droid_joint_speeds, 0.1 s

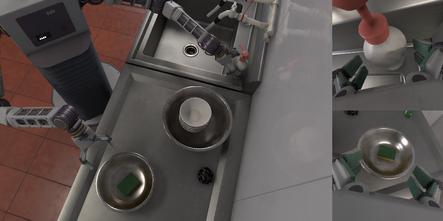R joints 63 23 -56 89 -143 73 35, 756 -29 169, 67 21 -71, 30 -96 0, 112. L joints 16 63 -6 79 -153 67 54, 602 790 68, 39 59 -70, 83 -56 -1, 112. Torso joints 256. Camera 1101 89 1226, -35 19 -92, 48 88 0

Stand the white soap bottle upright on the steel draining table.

[0.00, 0.00, 0.00, 0.01, 0.00, 0.00, 0.00, 0.00, 0.26, 0.06, -0.34, -0.27, 0.10, -0.18, 0.00, 0.00, 0.000]
